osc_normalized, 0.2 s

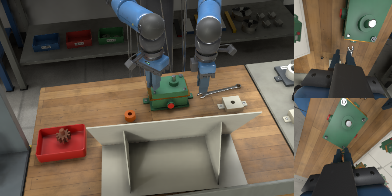R 544 -37 113, 0 0 -100, 64 77 0, 12. L 532 130 86, 0 -1 -100, -100 -5 0, 22. Base. Camera 1353 -45 839, -72 -1 -70, 2 100 -4

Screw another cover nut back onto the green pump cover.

[-0.003, 0.023, 0.003, 0.000, 0.000, 0.000, 1.00, 0.124, 0.131, -0.072, 0.008, -0.001, 0.590, 0.53, 0.000, 0.000, 0.000]
